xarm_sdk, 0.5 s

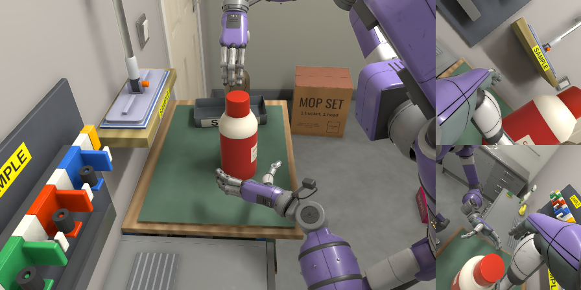R 420 -355 1181, 0 0 -100, 21 98 0, 96, tips 15 -12 123, 22 106 124, 5 106 125, -12 107 122. L 412 -235 962, 11 -99 0, -99 -11 0, 96, tips 16 35 108, 21 -128 108, 4 -128 110, -13 -129 106. Base. Camera 494 434 1575, -1 -78 -63, -100 5 -5
right.set_servo_cartesian([419.9, -354.6, 1181.0, -180.0, 0.2, 167.8])
right.set_gripper_position(850)
right.move_thumb(14.7, -12.1, 122.9)
right.move_index(21.5, 106.2, 124.1)
right.move_middle(4.6, 106.0, 124.8)
right.move_ring(-12.0, 106.7, 121.9)
left.set_servo_cartesian([411.6, -235.3, 962.1, 47.0, -89.9, 49.3])
left.set_gripper_position(850)
left.move_thumb(15.5, 34.9, 107.7)
left.move_index(21.2, -128.0, 108.3)
left.move_middle(4.1, -128.5, 109.7)
left.move_ring(-12.8, -129.1, 106.4)
base.move(0.0, 0.0, 0.0)

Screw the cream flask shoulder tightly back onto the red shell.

finish()
